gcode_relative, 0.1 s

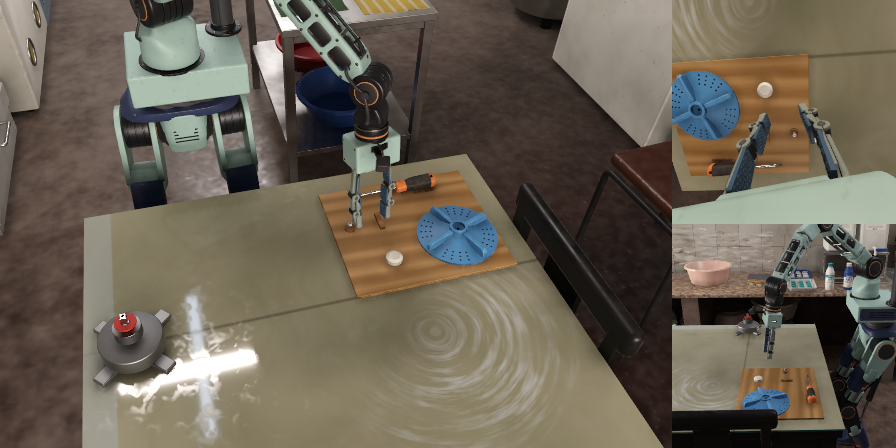R 509 339 125, 13 2 -99, 21 -98 1, 52. Base. Camera 1370 12 1009, -68 20 -71, 26 96 2

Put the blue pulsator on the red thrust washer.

G91 G1 X-6.4 Y26.5 Z-2.2 A0.2 B0.2 C1.5 S52.3
